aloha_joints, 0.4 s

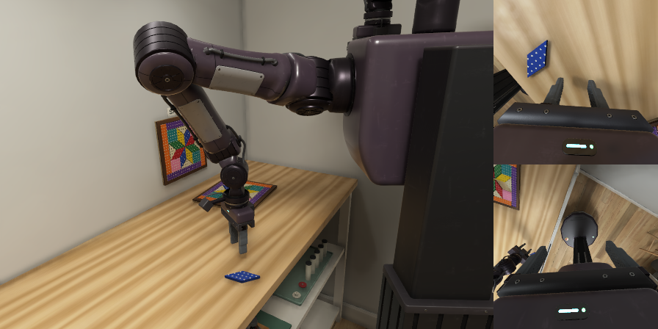R joints 164 11 -109 108 -57 68 -164, 306 27 471, 0 0 -100, 0 -100 0, 110. L joints 63 126 -117 138 -42 -22 30, 118 399 46, 0 0 -100, 86 52 0, 45. Torso joints 763. Base. Camera -601 308 528, 94 8 -33, 7 -100 -4
[1.096, 2.193, -2.040, 2.410, -0.738, -0.380, 0.521, 0.41, 2.869, 0.197, -1.899, 1.886, -0.992, 1.186, -2.868, 1.00, 0.763, 0.000, 0.000, 0.000]

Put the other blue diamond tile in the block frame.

[0.868, 2.289, -2.250, 2.422, -0.316, -0.377, 0.078, 0.41, 2.868, 0.193, -1.900, 1.882, -0.992, 1.185, -2.869, 1.00, 0.763, 0.000, 0.000, 0.000]
